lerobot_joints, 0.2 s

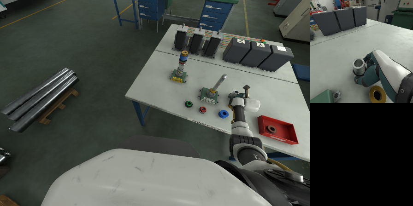R joints 23 29 51 16 -27 68, 577 -547 29, 58 27 -77, 42 -91 0, 29, tips 15 16 124, 15 75 125, 6 44 65, -9 41 57, -21 41 52. Torso joints 457. Base. Camera 59 2 693, 50 6 -86, 11 -99 0
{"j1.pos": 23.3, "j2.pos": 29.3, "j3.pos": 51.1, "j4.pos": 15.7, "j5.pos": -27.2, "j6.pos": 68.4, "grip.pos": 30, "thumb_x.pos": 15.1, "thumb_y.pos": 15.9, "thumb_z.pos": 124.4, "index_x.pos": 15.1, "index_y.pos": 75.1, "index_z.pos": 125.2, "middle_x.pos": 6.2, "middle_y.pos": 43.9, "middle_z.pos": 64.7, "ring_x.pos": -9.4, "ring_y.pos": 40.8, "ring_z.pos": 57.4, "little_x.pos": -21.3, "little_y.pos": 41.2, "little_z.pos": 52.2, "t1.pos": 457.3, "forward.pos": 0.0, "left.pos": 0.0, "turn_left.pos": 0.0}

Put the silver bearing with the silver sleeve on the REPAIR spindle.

{"j1.pos": 19.3, "j2.pos": 32.5, "j3.pos": 64.1, "j4.pos": 16.8, "j5.pos": -35.9, "j6.pos": 70.9, "grip.pos": 14, "thumb_x.pos": 17.1, "thumb_y.pos": 41.9, "thumb_z.pos": 118.4, "index_x.pos": 18.0, "index_y.pos": 50.5, "index_z.pos": 119.2, "middle_x.pos": 6.2, "middle_y.pos": 44.9, "middle_z.pos": 63.3, "ring_x.pos": -10.4, "ring_y.pos": 41.6, "ring_z.pos": 56.7, "little_x.pos": -21.3, "little_y.pos": 42.2, "little_z.pos": 50.6, "t1.pos": 457.4, "forward.pos": 0.0, "left.pos": -0.2, "turn_left.pos": 0.0}
